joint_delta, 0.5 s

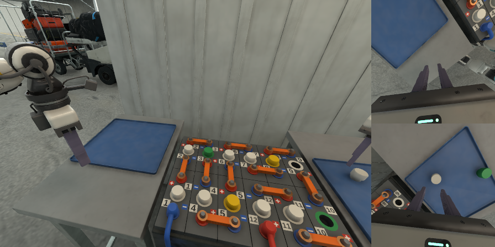R joints 78 79 -68 67 85 -99 50, 409 -627 78, 0 1 -100, -89 -45 -1, 50. L joints 98 43 -81 89 -85 104 -4, 500 241 151, 0 0 -100, -77 -64 0, 30. Torso joints 316. Base. Camera 158 -12 465, 83 -11 -54, -13 -99 0

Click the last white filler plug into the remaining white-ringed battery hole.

R539455467376472514419500 L502499501498501502500500 T498 B500500500
